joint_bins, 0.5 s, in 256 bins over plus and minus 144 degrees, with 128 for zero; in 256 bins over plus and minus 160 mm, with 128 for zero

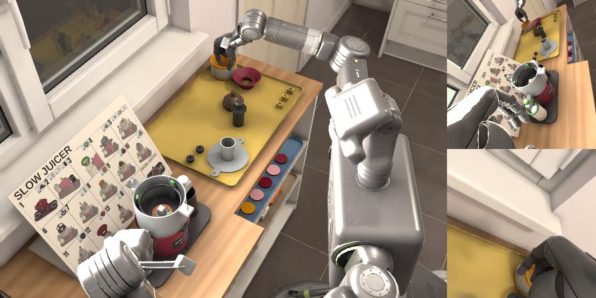R joints 132 96 -114 93 66 -71 36, 424 -636 949, 1 0 -100, 79 -61 0, 16, tips 15 25 125, 15 68 126, 7 43 74, -10 40 66, -22 39 60. L joints 102 49 -48 81 114 -107 -32, 460 259 1154, 0 0 -100, -20 98 0, 32, tips 15 -23 124, 24 -70 125, 6 -70 125, -10 -40 66, -22 -39 59. Torso joints 221. Base. Camera 261 667 1957, 8 -67 -74, -99 -13 0

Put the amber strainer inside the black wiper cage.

122 122 127 108 131 135 127 41 128 128 128 128 128 128 128 128 128 128 128 128 128 128 128 128 128 128 128 128 128 128 85 128 128 128 128 128 128 128 128 128 128 128 128 128 128 128 128 128 128 128
